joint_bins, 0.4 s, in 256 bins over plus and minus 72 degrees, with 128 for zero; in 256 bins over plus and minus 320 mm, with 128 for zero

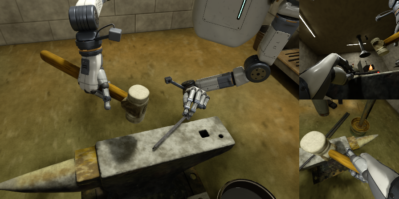R joints 67 51 -67 85 82 -75 39, 481 -195 87, -42 32 -85, 90 0 -44, 0, tips 64 96 78, 21 34 77, 5 31 63, -11 29 57, -27 32 62. L joints 6 1 -75 60 -106 -106 135, 362 16 10, 97 18 -15, -8 -32 -94, 0, tips 15 -39 124, 24 -52 125, 6 -52 124, -10 -43 56, -22 -41 51. Torso joints 455. Camera 850 93 539, -64 -29 -71, -47 88 6

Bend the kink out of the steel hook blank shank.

128 128 128 128 128 128 128 0 128 128 128 128 128 128 128 128 128 128 128 128 128 128 128 132 127 125 112 120 125 120 1 128 128 128 128 128 128 128 128 128 128 128 128 128 128 128 128
